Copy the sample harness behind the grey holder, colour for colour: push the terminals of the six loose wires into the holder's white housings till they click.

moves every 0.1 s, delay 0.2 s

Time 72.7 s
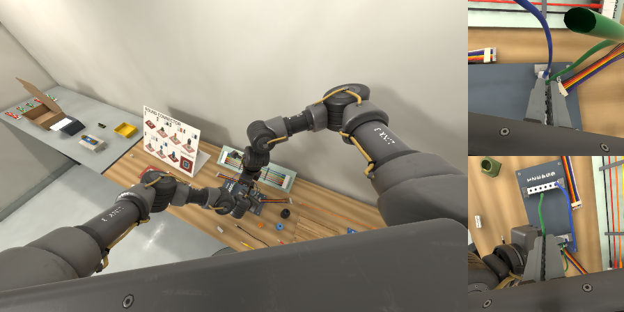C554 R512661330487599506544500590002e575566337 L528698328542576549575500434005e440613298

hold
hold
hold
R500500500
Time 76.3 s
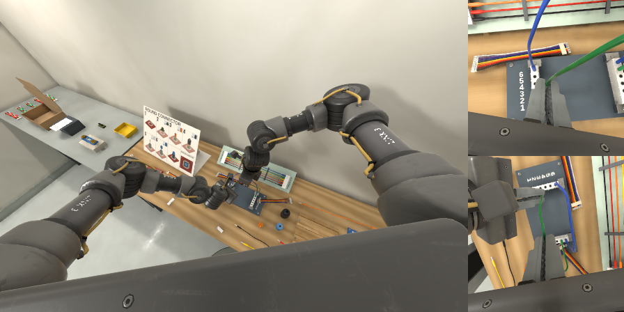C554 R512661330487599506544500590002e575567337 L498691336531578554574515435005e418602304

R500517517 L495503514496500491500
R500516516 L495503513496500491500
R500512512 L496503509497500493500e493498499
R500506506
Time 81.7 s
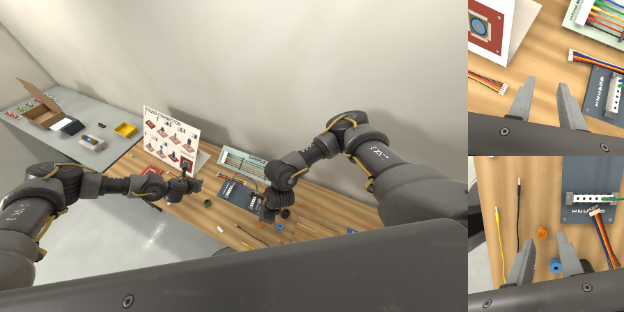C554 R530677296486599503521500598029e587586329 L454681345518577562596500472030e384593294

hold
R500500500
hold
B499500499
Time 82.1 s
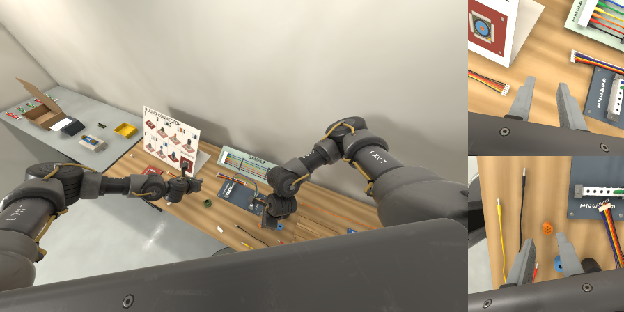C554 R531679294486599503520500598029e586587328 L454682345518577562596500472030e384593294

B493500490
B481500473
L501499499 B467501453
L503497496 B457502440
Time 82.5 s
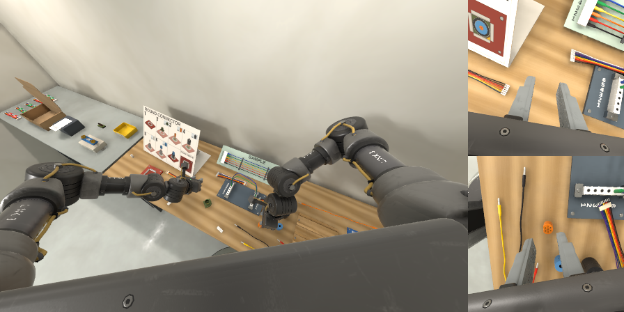C554 R531679293486599503520500598029e589587325 L454682344518577562596500472030e386593293

B454503435
L503498497 B456502440
R499500500 B464502451
L496503503 B476501468
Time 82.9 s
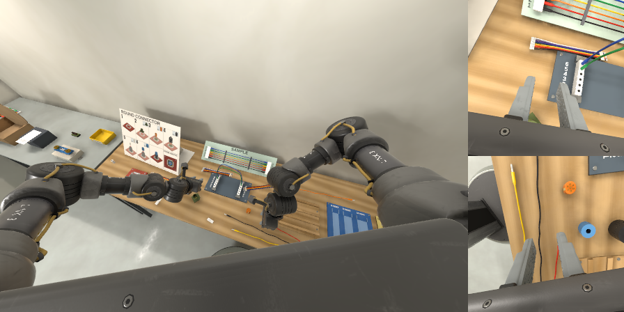C553 R530679294486599503520500598029e588587326 L454681345518576562596501472030e385594295

L496502503
R498501504 L496502503
hold
L499501501
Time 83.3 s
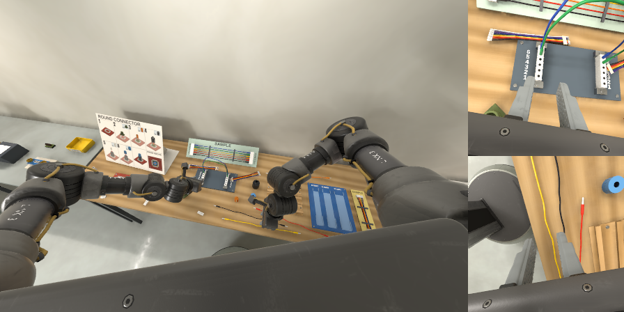C553 R531679294486599503520499598029e586587330 L454682346518576562596501472030e384594296

hold
hold
R500500499
hold
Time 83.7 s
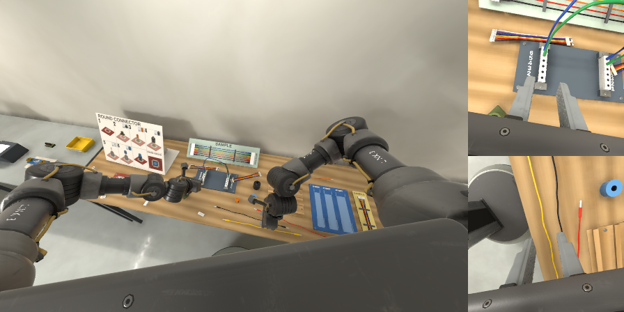C554 R531679294486599503520500598029e586587328 L454682345518577562596501472030e384594294

hold
hold
hold
R498506499500500500508 L498499499500500500503
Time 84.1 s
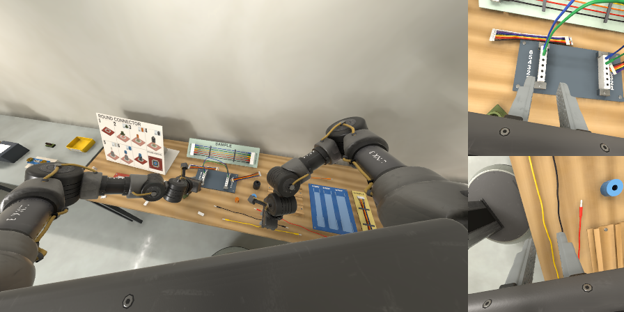C554 R531679294486599503520500598029e587587328 L454682345518577562596500472030e384594294

R496513499 L496499499
R493521499 L493500499
R491525499 L491500498
R492524498 L491499498
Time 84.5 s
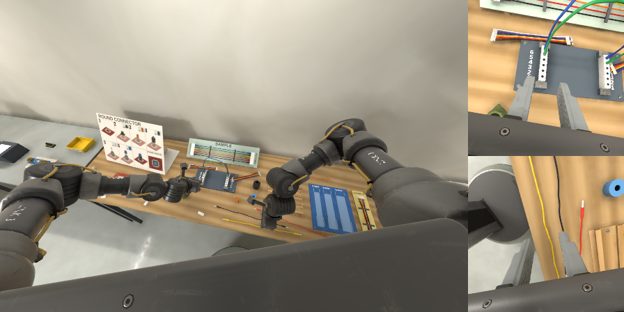C554 R530683294486599503520500598037e586591327 L453682345518577562596500472033e383593294

R493519498 L494499498
R496510499 L497499499
hold
hold
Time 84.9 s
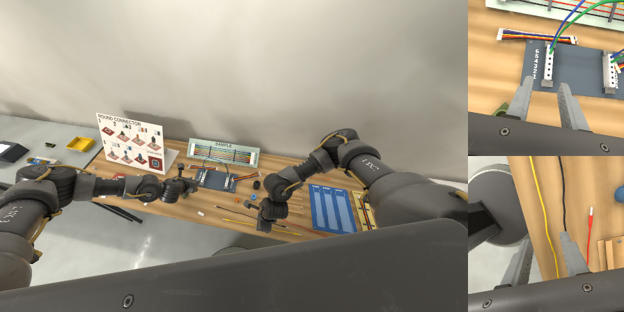C554 R527691293487599503520500598037e585597324 L450682344518577562596500472033e381593292

hold
L500500500
R500504500500500500478
R500511500
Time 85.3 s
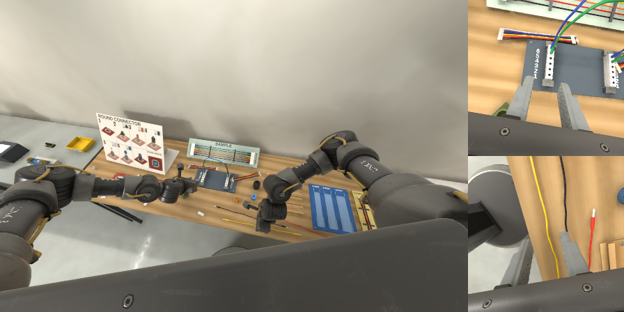C554 R527691293486599503520500598037e585597324 L450682344518577562596500472033e380593292

R500522500500502500500e502512492
R501531499e502517489
R501533499501503500500e502519488
R501528499e501516489
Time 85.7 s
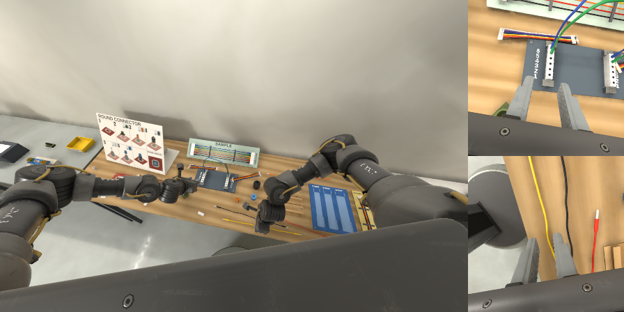C554 R526699293486599503521500598015e585601321 L450682344518577562596500472033e380593292

R500519500
R499512500
R499506499
R500502500
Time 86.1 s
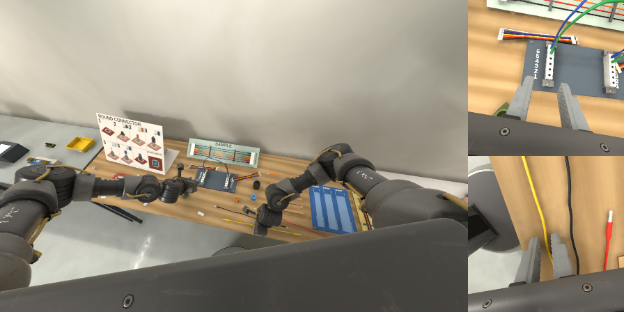C554 R527708293487599504523499597015e585606318 L450682344518577562596500472033e380593292

R500502500500500501485
hold
hold
hold
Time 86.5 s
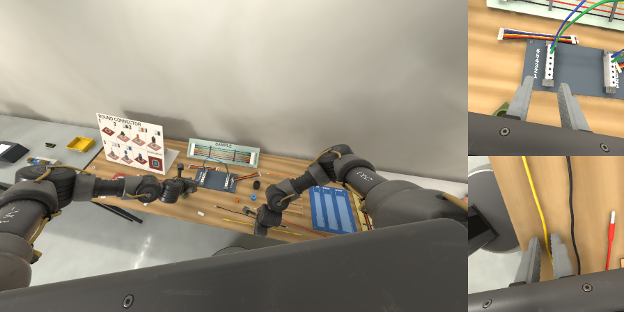C554 R527708293486599503523500597007e586606318 L450682344518577562596500472033e381593292

hold
hold
hold
hold
R500499503 L500500501500500500507
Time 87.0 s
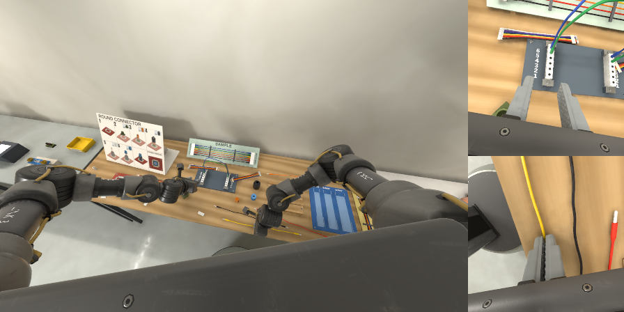C554 R527708293486599503523500597002e586606318 L450682344518577562596500472033e381593292

R498494503
R496484502
R494475501
R492465502e489481516
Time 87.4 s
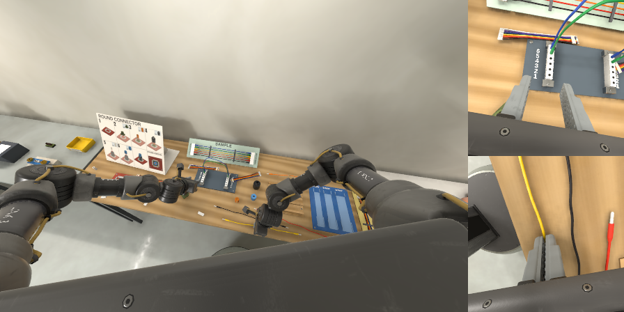C554 R526705293486599504523499597002e585605318 L450682344518577562596500472040e380593292

R489457502
R487448503
R486441503499500499500 L500500500
R485437504e463453527
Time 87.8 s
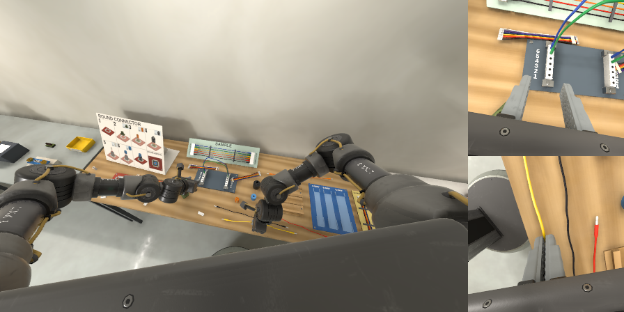C554 R522689294485599504523499597002e580596325 L450681344518577562596500472040e380592292

R485435504e460445526
R484438507e463442521
R482442511
R481452519500499499500
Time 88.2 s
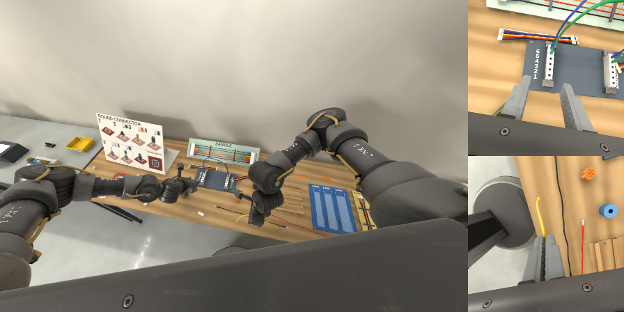C554 R517668295486599504523500597002e570583333 L450681344518577562596500472040e380593292

R479459526
R477468535500499500500
R474476541 L501500500
R471484550500499501500 L504501499
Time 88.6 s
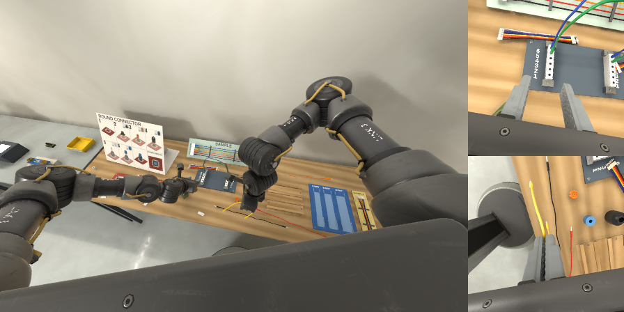C554 R508648305487599504522499598002e562559338 L450682344518577562596500472040e381593292

R469491555e495487500 L509502499
R468496557500499500500 L518504498500500499500
R466499555 L527507497e520511508
R462502551501499500500 L536509495500500499500e527515510
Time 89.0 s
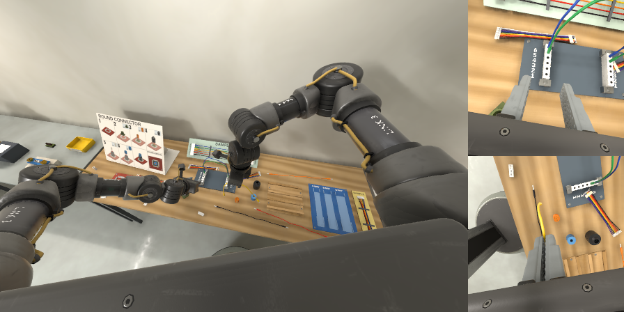C554 R497644326486599503521500598002e561554339 L453682344518577562596500472040e383594293

R460504547 L541510495500500499500e531517510
R462507539 L543510496500500498500e533518508
R465508533 L542510498e534517507
R470509524 L539510501500500498500e532515505
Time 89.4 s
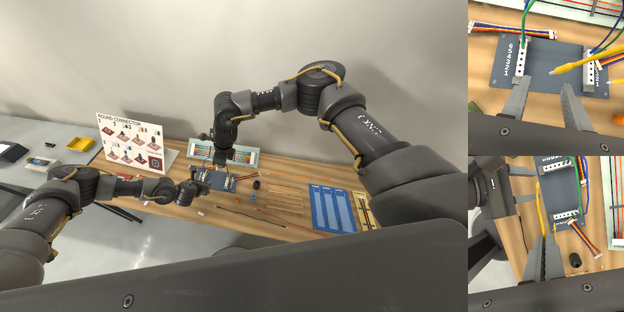C554 R482644344487599503520500598002e548554337 L468686342519576562596498472040e394600296

R474508517 L533509502e529513504
R482506510 L524506503
R489504506 L516503502
R495502503
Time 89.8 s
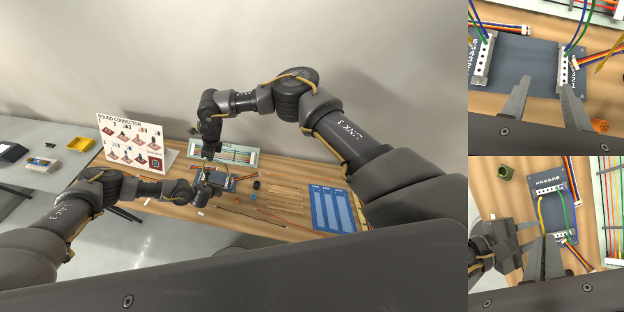C554 R472647352487599503520500598002e538556335 L480690342521576562596497472040e403605298

hold
L500500500
hold
hold
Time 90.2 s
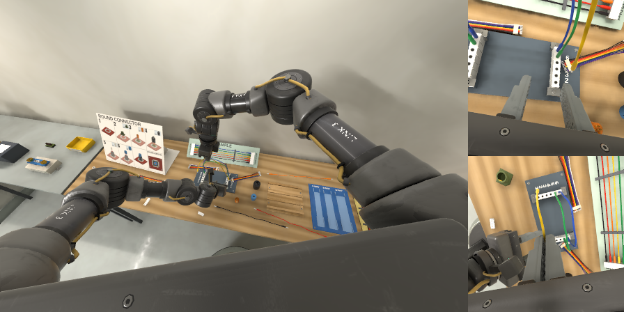C554 R470648353486599503520499598002e534557334 L483690343521576562596497472040e407606298

hold
hold
hold
hold
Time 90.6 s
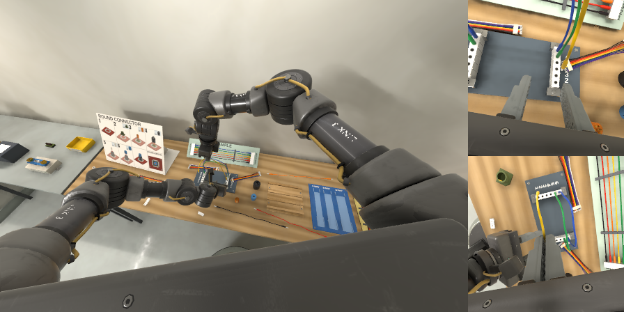C554 R470648353486599503520499598002e534557334 L483690343521576562596497472040e407606298

hold
hold
hold
hold
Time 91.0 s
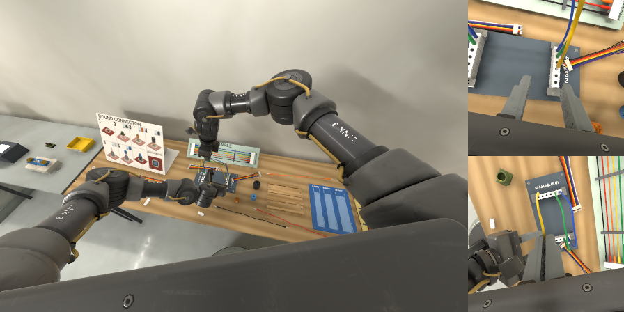C554 R470648353486599503520499598002e534557334 L483690343521576562596497472040e407606298

hold
hold
hold
hold
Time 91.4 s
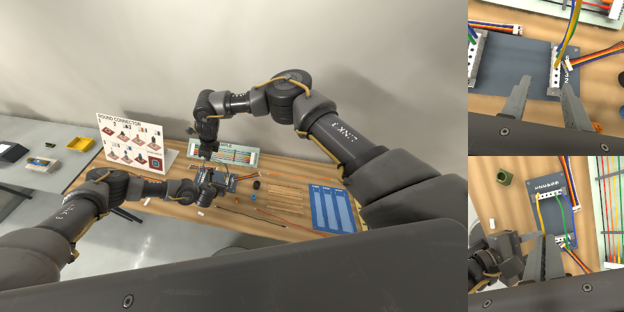C554 R470648353486599503520499598002e534557334 L483690343521576562596497472040e407606298

hold
hold
hold
L502500503499500499500
L504500507499500498482
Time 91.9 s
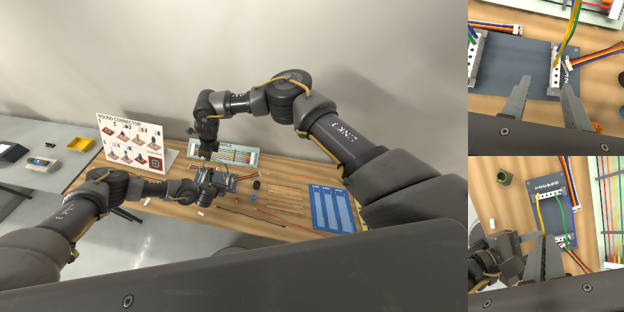C554 R470648353486599503520499598002e534557334 L483690343521576562596497472040e407606298

L507500512
L509500515500500498500
L510499514500500498500
L507499511499500498500
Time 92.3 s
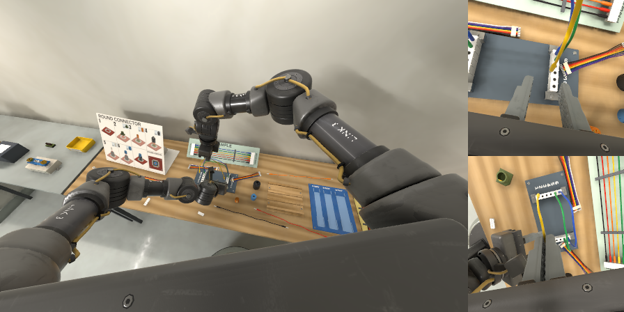C554 R470648353487599503520499598002e534557334 L484690345522576561596495472027e408607298

hold
hold
hold
L500500500501500500478
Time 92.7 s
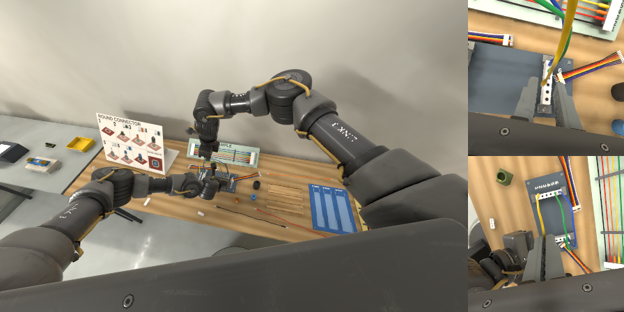C554 R470648353486599503520499598002e534557334 L487690350524576560596492472022e411607299

hold
hold
hold
hold
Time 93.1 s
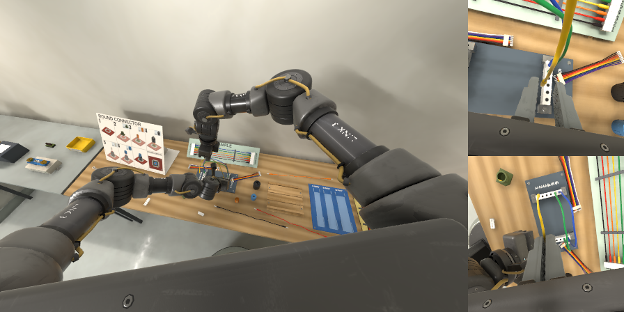C554 R470648353486599503520499598002e534557334 L487690350524576561596492472007e411607299

hold
R500501500 L500500500
R502506499 L502501501500500501500
R505512499 L504503503500500502500e509499504
R508520498 L507504506500500504500
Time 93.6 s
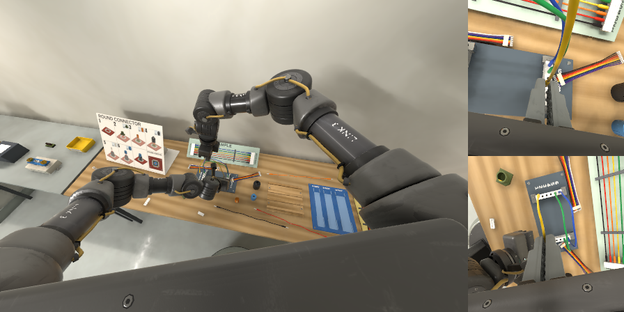C554 R470648353486599503520499598002e534557334 L487690350524576561596492472005e411607299

R510525498 L508505508501500505500
R510524498 L508505507501500505500
R507518499 L505504504501500504500
R503510499 L503501502
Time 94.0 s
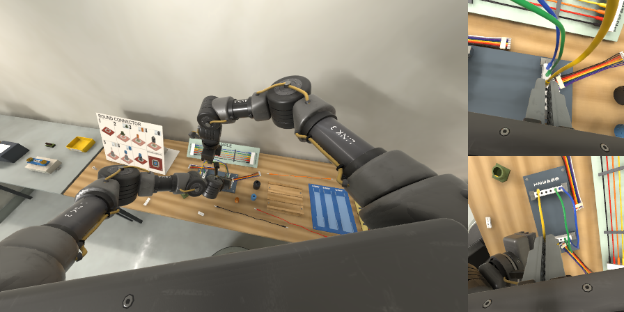C554 R473656352487599503520499598002e536563334 L490692352520576562596498472005e417607301

hold
L500500500
hold
hold
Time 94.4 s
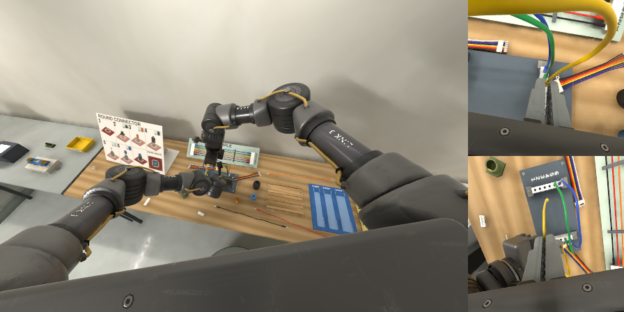C554 R475660352486599503520499598002e537565334 L491692353518576562596500472005e419608301

hold
hold
L500501500
L500503501
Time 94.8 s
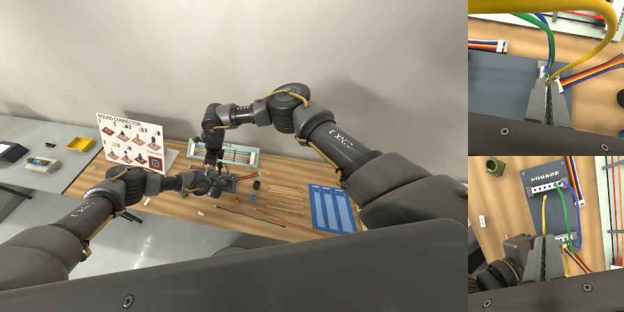C554 R475660352486599503520499598002e537565334 L491693353518576562596500472005e419608301

L500505501
L501505502
L501504501
L500503499
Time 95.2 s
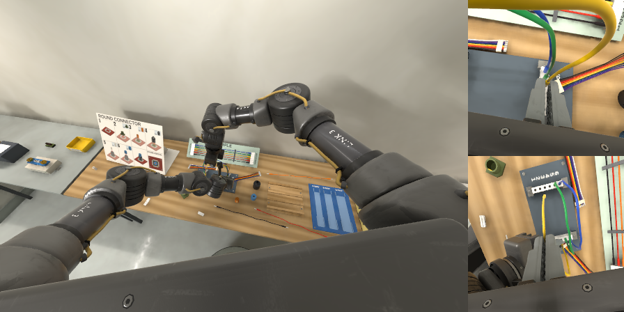C554 R475660352486599503520499598002e537565334 L491694354518576562596500472005e420608300

hold
hold
L500501500
hold
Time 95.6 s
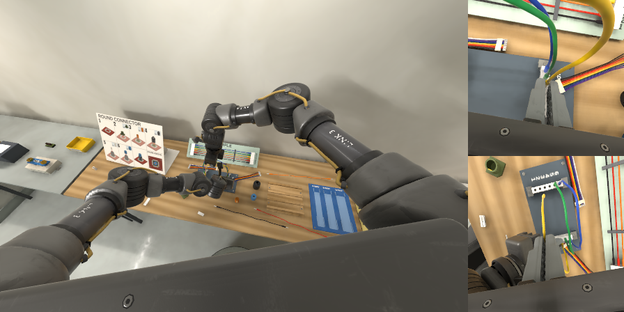C554 R475660352486599503520499598002e537565334 L491695354518576562596500472005e420609300

hold
L500505500
L500509499
L500513499
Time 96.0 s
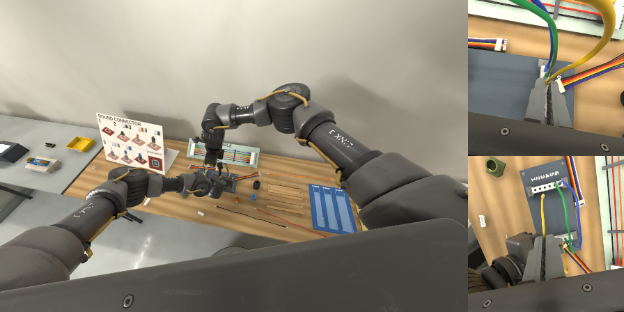C554 R475660352486599503520499598002e537565334 L491695354518576562596500472005e420609300

L500514498
L499513498
hold
L500505498
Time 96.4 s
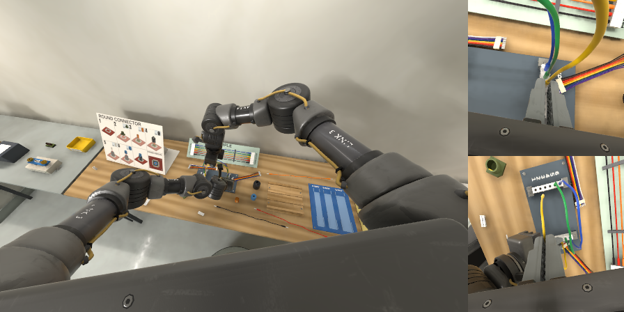C554 R475660352486599504520499598002e537565334 L491697354518575564596500472005e422611300

L500501499e502497503
hold
L500500499
hold
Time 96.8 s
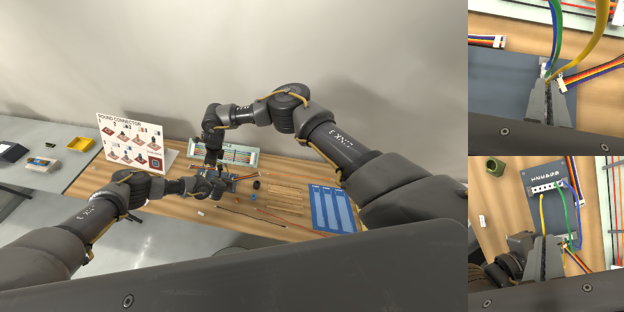C554 R475660352486599503520499598002e537565334 L491698354518576563596500472005e422610300

hold
L500500499499500500515
hold
hold
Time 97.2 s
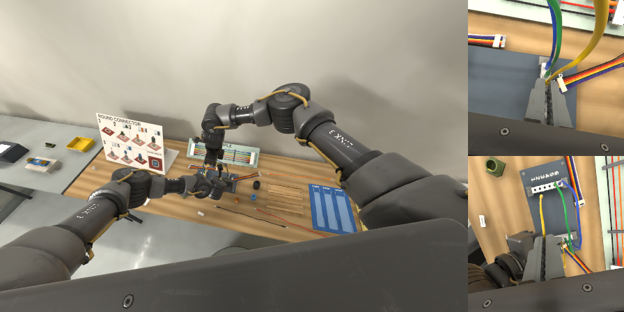C554 R475660352486599503520499598002e537565334 L491698354518576562596500472005e422610300

hold
L500499499
L498496493501500501500
L494493486
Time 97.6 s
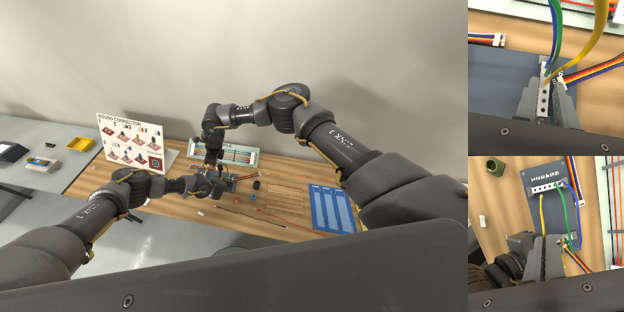C554 R475660352486599503520499598002e537565334 L491698353518577562596500472020e422610300

L484489479501500503500
L472486478501500505513
L459488486501500507500e466487500
L450493497501500508500e467484501
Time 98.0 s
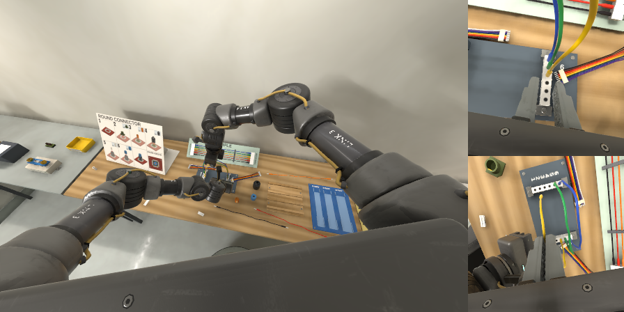C554 R474660352486599503520499598002e537565334 L487695348516576563596503472020e414608299

L447497508501500508500e469483501
L449499512501500507500e472485499
L461498513501500505500e480488499
L475499511e488492500
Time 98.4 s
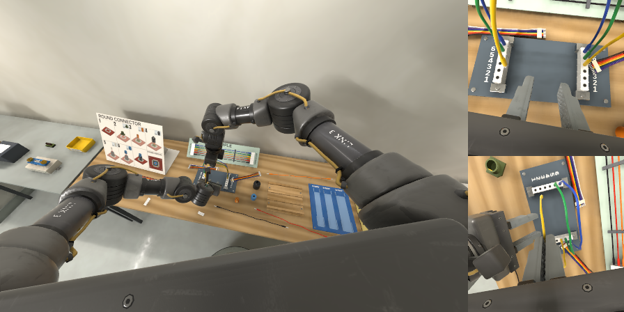C554 R475660352487599503520499598002e537565334 L468692347508577564595513472033e402602299

L489499507
hold
hold
hold
